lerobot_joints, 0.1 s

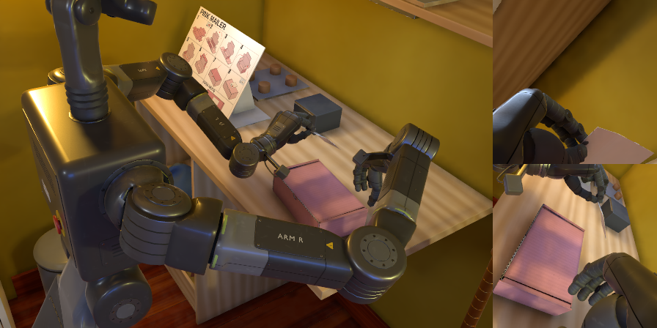R joints 75 36 -67 76 98 -71 -40, 548 -137 1063, -1 0 -100, 27 96 -1, 40, tips 15 19 124, 21 74 126, 4 74 125, -13 75 121, -27 77 109. L joints 75 30 -111 101 -30 -94 114, 588 138 1069, 88 19 -44, -43 -9 -90, 0, tips 15 -41 124, 23 -52 125, 6 -51 126, -10 -42 56, -22 -42 51. Torso joints 393. Base. Camera -185 -773 1797, 44 69 -58, 86 -51 4
{"right_j1.pos": 75.4, "right_j2.pos": 36.0, "right_j3.pos": -67.4, "right_j4.pos": 75.6, "right_j5.pos": 97.9, "right_j6.pos": -71.3, "right_j7.pos": -39.9, "right_grip.pos": 42, "right_thumb_x.pos": 15.4, "right_thumb_y.pos": 19.4, "right_thumb_z.pos": 124.5, "right_index_x.pos": 20.7, "right_index_y.pos": 74.1, "right_index_z.pos": 125.6, "right_middle_x.pos": 4.1, "right_middle_y.pos": 74.5, "right_middle_z.pos": 125.4, "right_ring_x.pos": -12.8, "right_ring_y.pos": 75.2, "right_ring_z.pos": 121.5, "right_little_x.pos": -27.3, "right_little_y.pos": 76.7, "right_little_z.pos": 109.1, "left_j1.pos": 75.2, "left_j2.pos": 30.0, "left_j3.pos": -110.6, "left_j4.pos": 101.4, "left_j5.pos": -29.6, "left_j6.pos": -94.5, "left_j7.pos": 113.6, "left_grip.pos": 0, "left_thumb_x.pos": 15.2, "left_thumb_y.pos": -41.1, "left_thumb_z.pos": 123.5, "left_index_x.pos": 23.4, "left_index_y.pos": -51.8, "left_index_z.pos": 125.4, "left_middle_x.pos": 6.1, "left_middle_y.pos": -51.3, "left_middle_z.pos": 125.5, "left_ring_x.pos": -10.4, "left_ring_y.pos": -42.0, "left_ring_z.pos": 55.9, "left_little_x.pos": -22.1, "left_little_y.pos": -41.6, "left_little_z.pos": 50.7, "t1.pos": 392.6, "forward.pos": 0.0, "left.pos": 0.0, "turn_left.pos": 0.0}

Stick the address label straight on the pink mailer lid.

{"right_j1.pos": 75.4, "right_j2.pos": 36.0, "right_j3.pos": -67.4, "right_j4.pos": 75.6, "right_j5.pos": 98.0, "right_j6.pos": -71.3, "right_j7.pos": -39.9, "right_grip.pos": 42, "right_thumb_x.pos": 15.5, "right_thumb_y.pos": 18.8, "right_thumb_z.pos": 125.0, "right_index_x.pos": 20.6, "right_index_y.pos": 74.3, "right_index_z.pos": 125.7, "right_middle_x.pos": 4.1, "right_middle_y.pos": 74.2, "right_middle_z.pos": 125.6, "right_ring_x.pos": -12.8, "right_ring_y.pos": 75.1, "right_ring_z.pos": 121.5, "right_little_x.pos": -27.2, "right_little_y.pos": 76.5, "right_little_z.pos": 109.1, "left_j1.pos": 73.7, "left_j2.pos": 22.7, "left_j3.pos": -110.3, "left_j4.pos": 102.6, "left_j5.pos": -29.7, "left_j6.pos": -101.5, "left_j7.pos": 110.1, "left_grip.pos": 0, "left_thumb_x.pos": 16.3, "left_thumb_y.pos": -54.8, "left_thumb_z.pos": 118.3, "left_index_x.pos": 21.8, "left_index_y.pos": -43.6, "left_index_z.pos": 122.0, "left_middle_x.pos": 5.0, "left_middle_y.pos": -42.9, "left_middle_z.pos": 121.3, "left_ring_x.pos": -10.6, "left_ring_y.pos": -42.2, "left_ring_z.pos": 55.8, "left_little_x.pos": -21.6, "left_little_y.pos": -41.7, "left_little_z.pos": 51.0, "t1.pos": 392.4, "forward.pos": 0.0, "left.pos": 0.1, "turn_left.pos": 0.0}
